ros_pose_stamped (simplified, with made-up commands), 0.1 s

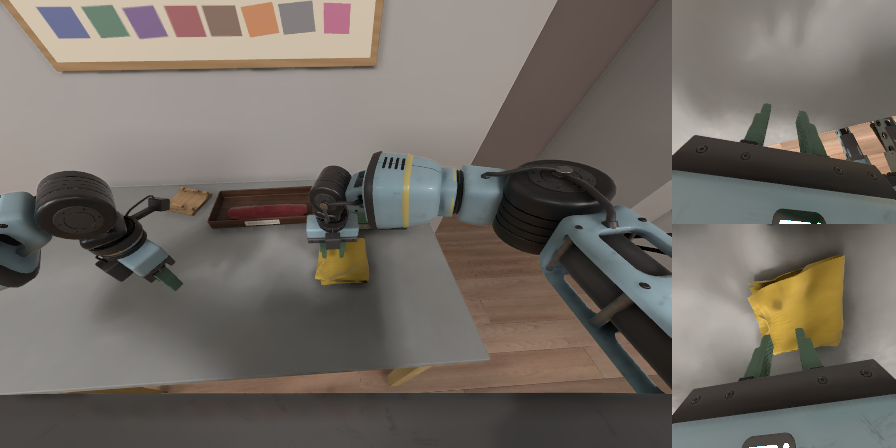R 509 8 65, 1 0 -100, 4 -100 0, 33. L 400 342 132, 0 0 -100, -46 -89 0, 36. Base. Head 0 49. Camera 184 0 547, 66 0 -75, 0 -100 0
right_pose: {position: {x: 0.5091, y: 0.0076, z: 0.0652}, orientation: {x: 1.000, y: 0.019, z: 0.003, w: 0.001}}
right_gripper: {position: 0.0326}
left_pose: {position: {x: 0.3999, y: 0.3423, z: 0.1320}, orientation: {x: -0.972, y: 0.237, z: 0.000, w: 0.001}}
left_gripper: {position: 0.0362}
base: {forward: 0.0000, left: 0.0000, turn_left: 0.000}
head: {pan: -0.001, tilt: 0.851}

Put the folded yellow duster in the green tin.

right_pose: {position: {x: 0.5181, y: -0.0424, z: 0.0622}, orientation: {x: 1.000, y: 0.019, z: 0.001, w: 0.001}}
right_gripper: {position: 0.0361}
left_pose: {position: {x: 0.4000, y: 0.3419, z: 0.1321}, orientation: {x: -0.972, y: 0.237, z: 0.000, w: 0.002}}
base: {forward: 0.0000, left: 0.0001, turn_left: 0.000}
head: {pan: 0.000, tilt: 0.850}
